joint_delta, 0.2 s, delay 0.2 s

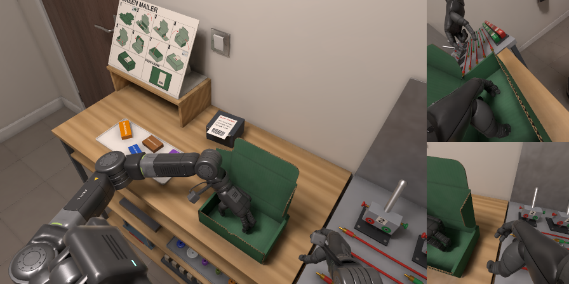R joints 130 68 -100 108 97 -56 55, 553 -236 942, -1 50 -87, 100 -4 -4, 52, tips 15 13 124, 24 81 125, 6 80 125, -10 40 66, -21 39 60. L joints 98 26 -73 88 99 -70 -25, 541 -8 837, 1 -1 -100, -8 100 -1, 71, tips 15 -3 124, 23 -88 126, 6 -89 125, -10 -41 65, -21 -40 58. Torso joints 128. Base. Camera 142 -248 1686, 53 44 -73, 63 -77 0

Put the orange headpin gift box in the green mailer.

R502502501503499498502501t500500500i500500500m501500500r500500500l501500500 L562485535476535429523502t500501500i500498500m500498500r500500500l500500501 B500500500
